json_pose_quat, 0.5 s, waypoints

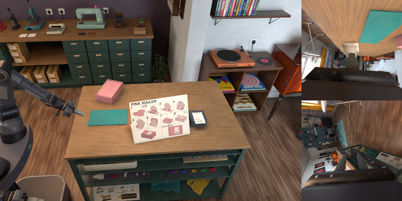R 428 -400 186, 87 0 -50, -50 0 -87, 34. L 534 204 185, 81 -5 -59, 6 100 0, 0. Base. Camera 918 -896 1249, 6 75 -66, 100 -8 1
{"right": {"position": [0.428, -0.400, 0.186], "rotation": [0.355, -0.612, 0.611, -0.355], "gripper": 0.034}, "left": {"position": [0.534, 0.204, 0.185], "rotation": [0.453, 0.024, 0.891, -0.014], "gripper": 0.000}, "base": [0.000, 0.000, 0.000]}

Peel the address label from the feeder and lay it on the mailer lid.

{"right": {"rotation": [0.355, -0.612, 0.612, -0.354]}, "left": {"rotation": [0.453, 0.025, 0.891, -0.013]}, "base": [0.004, -0.054, 0.136]}
